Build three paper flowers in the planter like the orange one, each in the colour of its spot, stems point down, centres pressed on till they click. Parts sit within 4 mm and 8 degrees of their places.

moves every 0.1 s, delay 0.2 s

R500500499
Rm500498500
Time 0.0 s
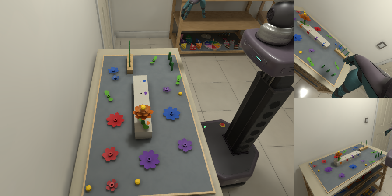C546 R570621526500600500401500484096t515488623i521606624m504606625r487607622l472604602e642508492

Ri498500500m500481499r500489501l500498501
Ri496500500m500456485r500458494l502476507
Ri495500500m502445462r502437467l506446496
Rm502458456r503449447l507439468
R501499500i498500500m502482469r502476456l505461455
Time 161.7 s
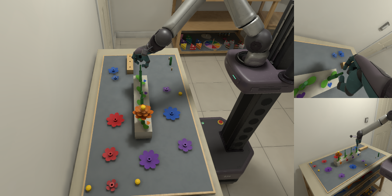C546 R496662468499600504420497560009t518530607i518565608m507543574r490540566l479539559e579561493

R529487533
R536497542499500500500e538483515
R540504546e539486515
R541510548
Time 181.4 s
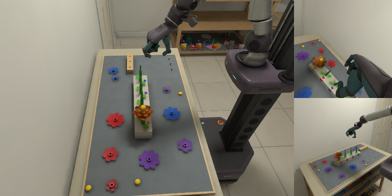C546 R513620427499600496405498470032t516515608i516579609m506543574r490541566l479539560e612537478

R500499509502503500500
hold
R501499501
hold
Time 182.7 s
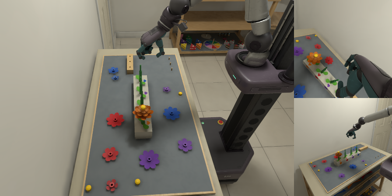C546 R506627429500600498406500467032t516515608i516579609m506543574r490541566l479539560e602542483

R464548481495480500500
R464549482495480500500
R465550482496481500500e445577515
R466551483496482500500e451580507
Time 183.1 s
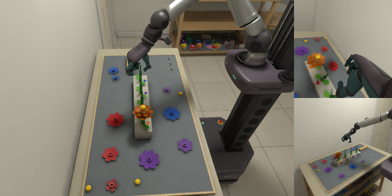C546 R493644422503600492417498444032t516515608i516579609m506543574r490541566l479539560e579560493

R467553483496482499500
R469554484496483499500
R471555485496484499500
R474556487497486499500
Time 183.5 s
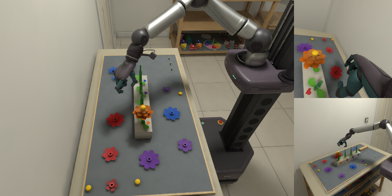C546 R480662416506599488432496426032t516515608i516579609m506543574r490541566l479539560e561588496

R478554489498488499500
R484550491498491499500
R490541495499494500500
R495532498499496500500
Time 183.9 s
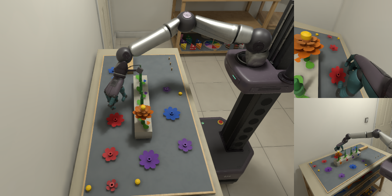C546 R469685410512598486449494414032t516515608i516579609m506543574r490541566l479539560e549618483

R498520499
R499511500
R500504500
R500501501
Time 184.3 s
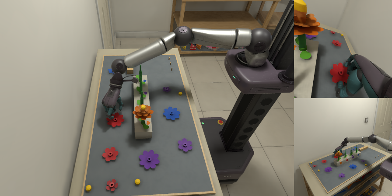C546 R467697409513598485453493412032t516515608i516579609m506543574r490541566l479539560e548626477

hold
R501500501
hold
hold
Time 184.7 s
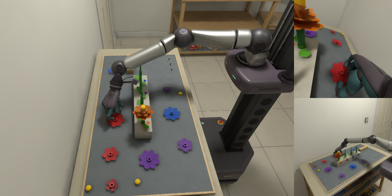C546 R467698409513598485453493412032t516515608i516579609m506543574r490541566l479539560e548627477

R502504500500500501500
R502510499
R502514500
R501514500
R501510500
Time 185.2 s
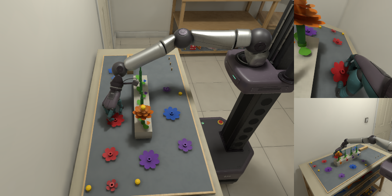C546 R467701408512598486453493412032t516515608i516579609m506543574r490541566l479539560e548628477

R501506500
hold
hold
hold
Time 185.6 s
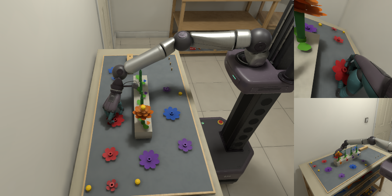C546 R467703408512598485453493412032t516515608i516579609m506543574r490541566l479539560e548630476

Rt500505499i501495499
hold
Rt500504499
R502500500t500499500i500499499
Rt500501500i500496499m500500498r500500498l500501498
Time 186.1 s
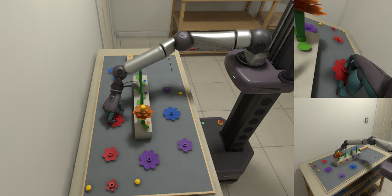C546 R467704408512598486453493412027t516518607i516576608m506543574r490541566l479539560e548630475

Rm500500497r500500497l500500497
Rt501503499i501495499m500500497
Rm500500497r500500497l500500497
Rm500500497r500500497
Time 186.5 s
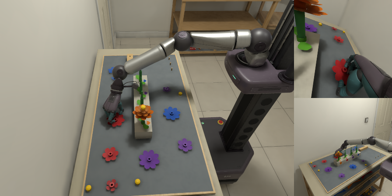C546 R467704408512598486453493412026t516518607i516575608m506543571r490541564l479539557e548630475

R501500500m500500497l500501498
R501499500m500500497r499501497l500501498
R501497500
R501494500
R501492501
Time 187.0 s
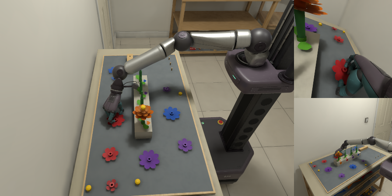C546 R467704408512598486453493412026t517518607i517574608m506543567r490541560l478540554e548630475

R501485501
R502475501500501500500e500489508
R504462502500502500500
R506450503500504501500
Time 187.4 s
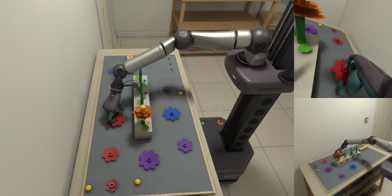C546 R467701408512598486453493412026t517518607i517574608m506543567r490541559l478540554e548627477

R511441504500507501500
R517437506500512500500
R524440509500516499500
R529445511500519499500
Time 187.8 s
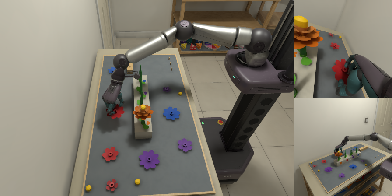C546 R469683409510598485447493415026t517518607i517574608m506543567r490541559l478540554e551611487

R532454512500521500500
R533462512500522500500
R532471512499522500500
R529479511499520499500
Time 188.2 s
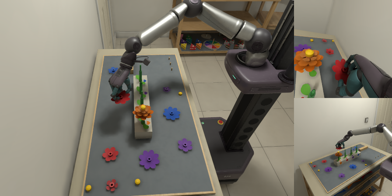C546 R479663413506598483428493431026t517518607i517574608m506543567r490541559l478540554e562585495

R524486509500517499500
R518490507500512499500
R513494505500508500500e514478489
R509496504500506500500e509487493
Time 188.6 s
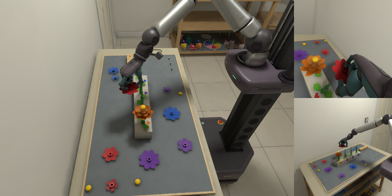C546 R488656417502598482414493450026t517518607i517574608m506543567r490541559l478540554e572566490

R506497503e506491494
R504498501500502500500e503494495
R503499501500501500500e501497497
Re500499498
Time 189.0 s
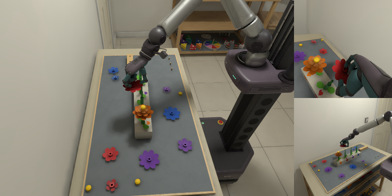C546 R491655418501598481411493456026t517518607i517574608m506543567r490541559l478540554e575562488

hold
hold
hold
hold
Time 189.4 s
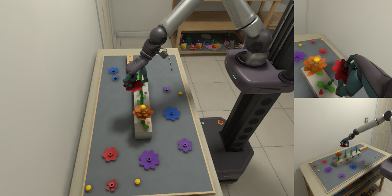C546 R492655418501598481410493457026t517518607i517574608m506543567r490541559l478540554e575561487

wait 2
R507502500
R514506500
R519508500
R520509500
R519509500
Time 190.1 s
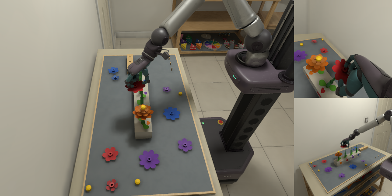C546 R495657418501598481410493457026t517518607i517574608m506543567r490541559l478540554e577559486

R517508500
R511505501
R506504501
hold
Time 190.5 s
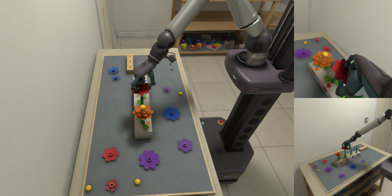C546 R501660418501598481410493457026t517518607i517574608m506543567r490541559l478540554e578557485

hold
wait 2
R501500500
R501501500
R501503500
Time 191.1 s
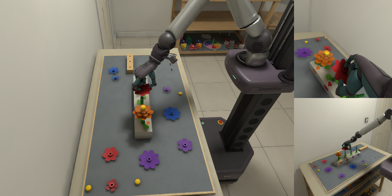C546 R501661418501598481410493457026t517518607i517574608m506543567r490541559l478540554e579557484

R501505501
R501506501
R501506501
R501506500
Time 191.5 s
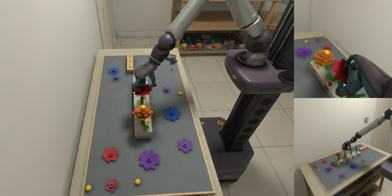C546 R501662418501598481410493457026t517518607i517574608m506543567r490541559l478540554e578557483

R501507501
R501507501
R501506501
R501505500
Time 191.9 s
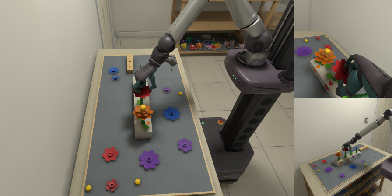C546 R501665418501598482410493457026t517518607i517574608m506543567r490541559l478540554e577558483

R501506501
R501506501
R501506501
R501506500
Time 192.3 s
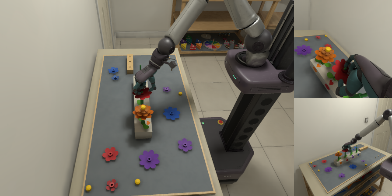C546 R501667418501598482410493457026t517518607i517574608m506543567r490541559l478540554e575559482

R501506501
R501506501
R501506501
R501506500t499502500m500501500
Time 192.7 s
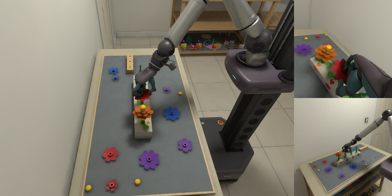C546 R501670418501598481410493457026t517518607i517574608m506543567r490541559l478540554e574560481

R500505501
R500503501
hold
hold
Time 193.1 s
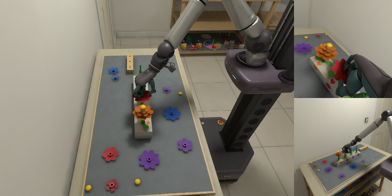C546 R501672418501598481410493457026t516518607i517574608m506544567r490541559l478540554e573561480

hold
Ri500497499
Rt500501500i500499500
Rt499498500i500502500
Rt500496502i500504500
Rt499496502
hold
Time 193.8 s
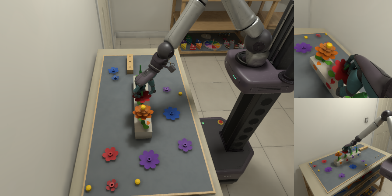C546 R501672418501598481410493457028t516517607i516576608m506544567r490541559l478540554e573561480

Rt500499500i499501501m500499503r500500502l500500502
Rt500501499m500499505r500498503
R501497500m500500506r500498503
R501494500m500500504r500499503l500500502
R501489501m500500503
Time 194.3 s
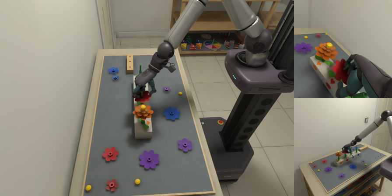C546 R501672418501598481410493457032t515514609i516579609m506543570r490540562l478540555e573561480

R501480501r500500502
R501470500r500500502l501500502
R502459498500501500500
R502454493r500501501e521484505
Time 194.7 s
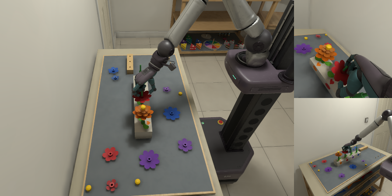C546 R501669418501598481410493457032t515515608i516579609m506543574r490540564l478540557e575559481

R504457482500503500500l500499501e519481490
R505467468500505500500e514480470
R507480454500507500500e511480446
R508492444500508500500e509485431
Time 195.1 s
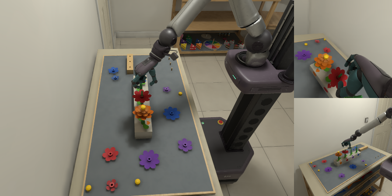C546 R502652414500598481409493459032t515515608i516579609m506543574r490540566l478540559e583551479

R509503442500508500500e508491425
R508511443500508500500l501500500e508498423
R508518446500508501500e509505422
R508523447500508501500
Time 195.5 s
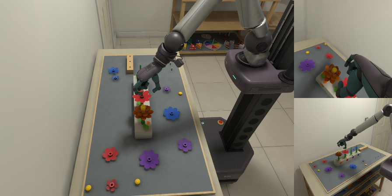C546 R504650394499598482405493468032t515515608i516579609m506543574r490540566l478539559e586547454

R509529448500508501500
R509533449500508501500
R508538452500508501500
R507542455500507501500
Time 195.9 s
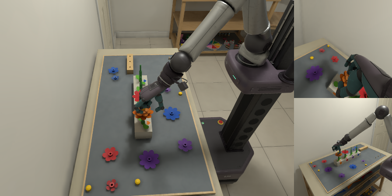C546 R506658377498598482403493477032t515515608i516579609m506543574r490540566l479539559e589551433

R506548461500506500500
R506551466500505500500
R505551474500504500500
R504547481500503501500
